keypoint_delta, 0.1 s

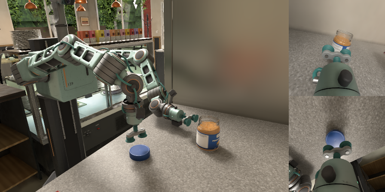R -43 351 593, 4 100 -3, -84 2 -54, 40. L 173 351 708, 66 0 -75, -75 0 -66, 40. Camera 419, -1 32 95, 100 5 0

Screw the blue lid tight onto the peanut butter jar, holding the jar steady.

R500500500 L500501500
